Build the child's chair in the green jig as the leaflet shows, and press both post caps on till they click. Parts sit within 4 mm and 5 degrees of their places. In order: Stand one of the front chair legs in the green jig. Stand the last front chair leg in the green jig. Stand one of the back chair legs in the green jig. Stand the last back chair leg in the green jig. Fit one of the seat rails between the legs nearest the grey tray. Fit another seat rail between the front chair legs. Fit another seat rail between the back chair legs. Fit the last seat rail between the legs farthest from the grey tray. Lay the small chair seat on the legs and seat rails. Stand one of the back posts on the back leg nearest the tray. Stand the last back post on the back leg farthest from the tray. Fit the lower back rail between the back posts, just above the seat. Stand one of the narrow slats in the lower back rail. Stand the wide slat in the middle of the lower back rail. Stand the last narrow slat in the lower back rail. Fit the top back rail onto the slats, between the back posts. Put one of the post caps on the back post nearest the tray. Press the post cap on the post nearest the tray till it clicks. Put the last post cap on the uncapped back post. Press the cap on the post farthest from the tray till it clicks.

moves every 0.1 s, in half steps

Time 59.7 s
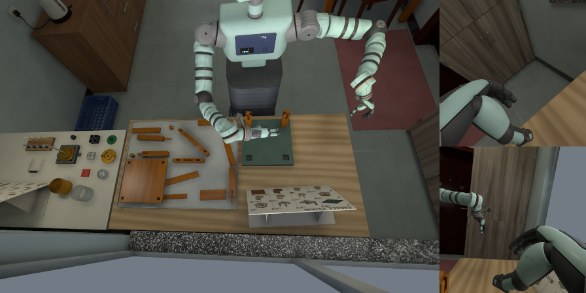C567 R529736361559567545579461453047t513509604i517569605m503569605e450738411 L639757381476595480403477508050t513492604i517429605m504429605e653708462

L522488499507486495500
L510492501502492496500
L502494502
L498496502500500500500
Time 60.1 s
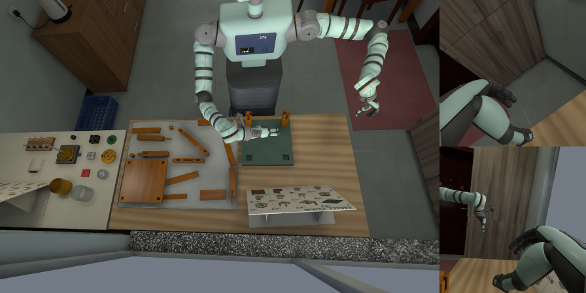C567 R530735361559567545579461453047t513509604i517569605m503569605e450738411 L643756381480596481402479500050t513492604i517429605m504429605e653706460

L498496502
B500499499
B499492491
B497480478
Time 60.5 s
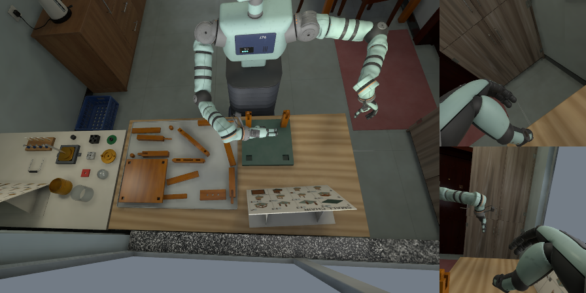C567 R526736361560567544579462451047t513509604i517569605m503569605e448738412 L640757378478596482402478502050t513492604i517429605m504429605e651706458

B494467463
B491455450
B489447441
B489443438
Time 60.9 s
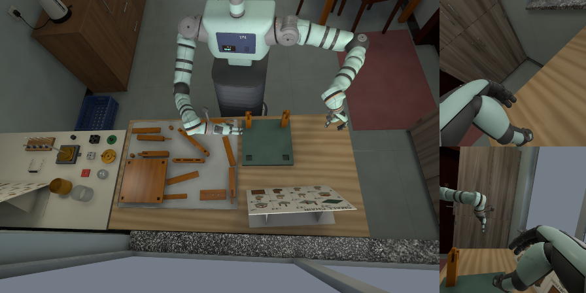C567 R484736367566567533569461439047t513509604i517569605m503569605e419738428 L599756366477596486404479517050t513492604i517429605m504429605e628705444

B489445439
B490450443
B492458453
B494469466
